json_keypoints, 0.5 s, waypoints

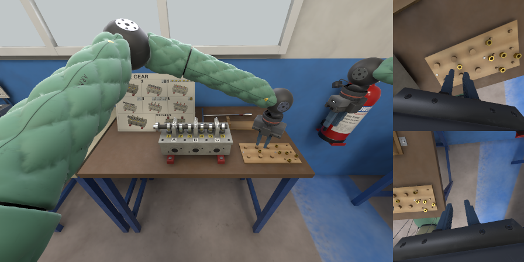R 653 -563 152, 0 0 -100, 14 -99 0, 28. L 624 -291 65, 0 1 -100, -57 -82 -1, 21. Base. Head 0 39. Camera 147 -8 532, 77 0 -64, 0 -100 -1
{"right": {"points": [653.1, -563.2, 271.8, 649.6, -539.7, 151.7, 656.4, -587.0, 151.8]}, "left": {"points": [623.9, -292.0, 185.2, 612.1, -307.7, 65.1, 635.5, -274.4, 65.4]}, "base": [0.0, 0.0, 0.000], "head": [0.000, 0.682]}

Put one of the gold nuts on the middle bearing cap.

{"right": {"points": [653.4, -562.9, 271.6, 649.8, -539.3, 151.6, 656.6, -586.6, 151.7]}, "left": {"points": [623.7, -293.6, 144.3, 612.0, -309.8, 24.2, 635.7, -276.7, 24.3]}}
